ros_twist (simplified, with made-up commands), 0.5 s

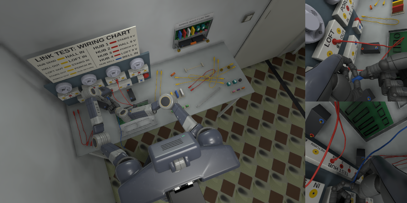R 609 232 187, 96 29 -3, -10 25 -96, 0, tips 14 37 124, 16 54 126, 7 45 63, -10 42 57, -22 41 52. L 636 248 181, -15 10 -98, -63 75 17, 0, tips 19 -35 106, 21 -55 108, 7 -45 63, -10 -43 55, -22 -42 51. Base. Camera 21 84 1474, 34 -10 -93, -34 -94 -3

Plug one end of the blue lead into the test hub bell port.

right_twist: {linear: {x: 0.000, y: 0.000, z: 0.000}, angular: {x: 0.00, y: 0.00, z: 0.00}}
right_gripper: {position: 0.000}
right_thumb: {thumb_x: 0.000, thumb_y: 0.000, thumb_z: 0.000}
right_index: {index_x: 0.000, index_y: 0.000, index_z: 0.000}
right_middle: {middle_x: 0.000, middle_y: 0.000, middle_z: 0.000}
right_ring: {ring_x: 0.000, ring_y: 0.000, ring_z: 0.000}
right_little: {little_x: 0.000, little_y: 0.000, little_z: 0.000}
left_twist: {linear: {x: 0.000, y: 0.000, z: 0.000}, angular: {x: 0.00, y: 0.00, z: 0.00}}
left_gripper: {position: 0.000}
left_thumb: {thumb_x: 0.000, thumb_y: 0.000, thumb_z: 0.000}
left_index: {index_x: 0.000, index_y: 0.000, index_z: 0.000}
left_middle: {middle_x: 0.000, middle_y: 0.000, middle_z: 0.000}
left_ring: {ring_x: 0.000, ring_y: 0.000, ring_z: 0.000}
left_little: {little_x: 0.000, little_y: 0.000, little_z: 0.000}
cmd_vel: {linear: {x: 0.000, y: 0.000}, angular: {z: 0.000}}
